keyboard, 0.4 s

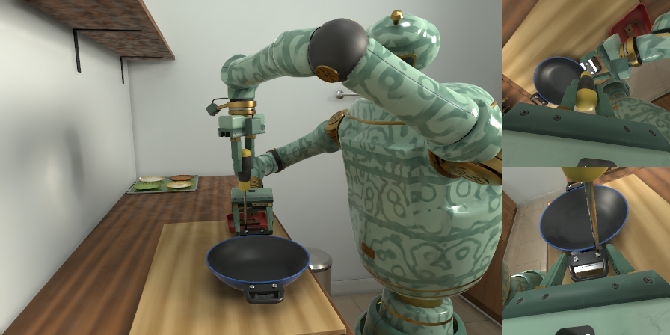R 4 313 786, 5 57 -82, -100 1 -5, 71. L -20 146 779, 2 100 2, 69 -3 73, 29. Base. Camera 384, 0 19 98, 100 1 0

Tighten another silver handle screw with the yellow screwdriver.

R> x10 L> d1 f1 k1 q50 l1 x10
